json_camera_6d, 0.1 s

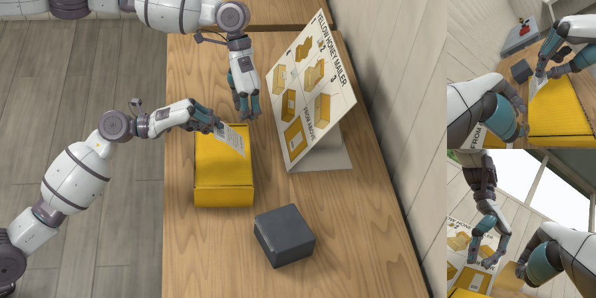R -20 -56 1423, 85 32 41, 52 -46 -72, 0, tips 22 49 152, 25 65 154, 9 55 79. L 50 -107 1503, -1 68 74, -40 -68 62, 20, tips 21 -38 153, 30 -78 154, 6 -78 154. Base. Camera 1197, 2 -68 -74
{"right": {"position": [-0.020, -0.056, 1.423], "rotation": [0.041, -0.827, 0.561, 0.522, -0.461, -0.718], "gripper": 0.000, "thumb": [0.022, 0.049, 0.152], "index": [0.025, 0.065, 0.154], "middle": [0.009, 0.055, 0.079]}, "left": {"position": [0.050, -0.107, 1.503], "rotation": [-0.915, 0.290, -0.280, -0.403, -0.675, 0.618], "gripper": 0.020, "thumb": [0.021, -0.038, 0.153], "index": [0.030, -0.078, 0.154], "middle": [0.006, -0.078, 0.154]}, "base": [0.000, 0.000, 0.000]}

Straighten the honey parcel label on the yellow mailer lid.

{"right": {"position": [-0.022, -0.044, 1.440], "rotation": [0.055, -0.839, 0.541, 0.498, -0.446, -0.743], "gripper": 0.000, "thumb": [0.022, 0.054, 0.150], "index": [0.026, 0.060, 0.152], "middle": [0.009, 0.055, 0.079]}, "left": {"position": [0.050, -0.086, 1.493], "rotation": [-0.915, 0.290, -0.280, -0.403, -0.676, 0.617], "gripper": 0.020, "thumb": [0.022, -0.038, 0.153], "index": [0.030, -0.078, 0.155], "middle": [0.006, -0.078, 0.154]}, "base": [0.000, 0.000, 0.000]}
